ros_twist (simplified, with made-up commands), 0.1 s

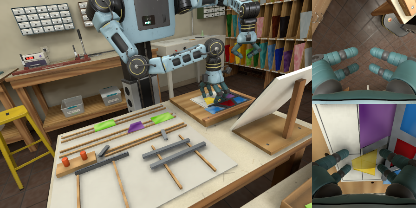R 413 43 871, 1 0 -100, 96 -28 1, 56, tips 19 -36 119, 19 37 119, -19 37 119, -19 -36 119. L 396 332 979, 0 0 -100, -86 -51 0, 20, tips 19 18 109, 19 -18 109, -19 -18 109, -19 18 109. Base. Camera 818 -554 1211, -74 52 -43, 62 77 -13

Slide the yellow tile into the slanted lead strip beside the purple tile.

right_twist: {linear: {x: -0.001, y: 0.002, z: 0.025}, angular: {x: -0.09, y: -0.34, z: 0.05}}
right_gripper: {position: 0.060}
right_thumb: {thumb_x: 0.000, thumb_y: -0.011, thumb_z: 0.004}
right_index: {index_x: 0.000, index_y: 0.000, index_z: 0.000}
right_middle: {middle_x: 0.000, middle_y: 0.000, middle_z: 0.000}
right_ring: {ring_x: 0.000, ring_y: -0.010, ring_z: 0.005}
left_twist: {linear: {x: 0.000, y: 0.000, z: 0.000}, angular: {x: 0.00, y: 0.00, z: 0.00}}
left_gripper: {position: 0.020}
left_thumb: {thumb_x: 0.000, thumb_y: 0.000, thumb_z: 0.000}
left_index: {index_x: 0.000, index_y: 0.000, index_z: 0.000}
left_middle: {middle_x: 0.000, middle_y: 0.000, middle_z: 0.000}
left_ring: {ring_x: 0.000, ring_y: 0.000, ring_z: 0.000}
cmd_vel: {linear: {x: 0.000, y: 0.000}, angular: {z: 0.00}}
